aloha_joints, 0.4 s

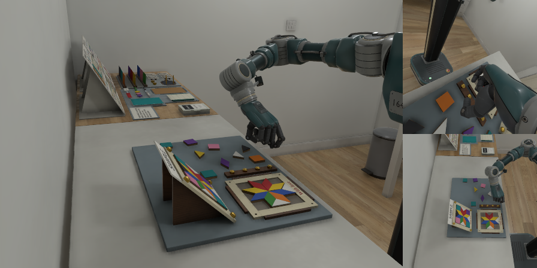R joints 75 75 -85 114 119 -78 -86, 359 -222 898, 0 0 -100, -48 88 0, 26, tips 17 18 106, 17 76 108, 7 44 74, -10 40 66, -21 40 59. Torso joints 664. Base. Camera 832 563 1287, -31 -88 -37, -94 33 2
[1.309, 1.310, -1.489, 1.994, 2.083, -1.359, -1.494, 0.27, 0.017, 0.018, 0.106, 0.017, 0.076, 0.108, 0.007, 0.044, 0.074, -0.010, 0.040, 0.066, -0.021, 0.040, 0.059, 0.664, 0.000, 0.000, 0.000]

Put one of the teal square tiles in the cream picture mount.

[1.366, 1.150, -1.506, 1.726, 2.087, -1.258, -1.330, 0.27, 0.016, 0.018, 0.106, 0.017, 0.076, 0.108, 0.007, 0.044, 0.075, -0.010, 0.040, 0.066, -0.021, 0.040, 0.059, 0.664, 0.000, 0.000, 0.000]
